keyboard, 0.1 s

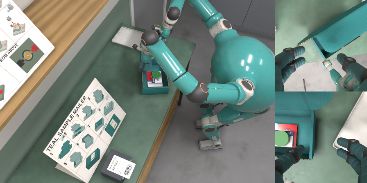R 81 1045 1070, -35 94 -3, -14 -2 99, 60, tips 0 -40 145, 12 37 146, -12 37 146. L 20 925 804, -2 97 23, 52 -18 83, 59, tips 0 38 145, 12 -38 147, -12 -38 146. Base. Camera 1199, -3 82 57, 100 4 0

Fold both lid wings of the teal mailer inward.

R> a5 r22 s1 k3 q3 l3 L> a1
